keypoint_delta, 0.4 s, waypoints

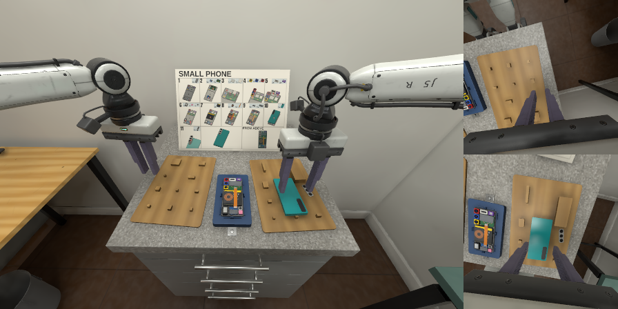R 173 355 287, 0 100 -7, 100 0 5, 64. L -245 353 352, 0 100 -1, -99 0 12, 23. Base. Head 0 40. Camera 418, 0 64 76, 100 0 0

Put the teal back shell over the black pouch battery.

R494504500500500500500500500 L479498501499499496499500504 B500500500 E501500
